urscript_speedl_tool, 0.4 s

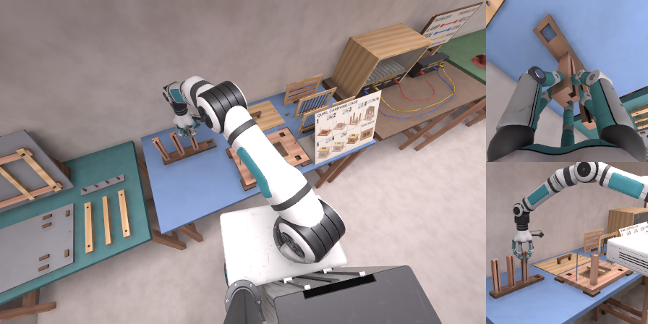R -277 771 620, 0 100 0, -91 1 -41, 23, tips 0 -23 147, 19 -3 145, 6 17 144, -8 17 144, -20 -6 146. Base. Camera 937, 0 87 50, 100 0 0

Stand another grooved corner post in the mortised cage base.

speedl(in_tool([0.006, -0.011, -0.063, 0.01, 0.00, 0.07]), a=5)
rq_move(241)
set_thumb([0.000, 0.000, 0.000])
set_index([-0.003, -0.003, 0.000])
set_middle([0.006, -0.003, 0.002])
set_ring([-0.006, -0.002, 0.001])
set_little([0.003, 0.003, -0.002])
set_base([0.000, 0.000, 0.000])
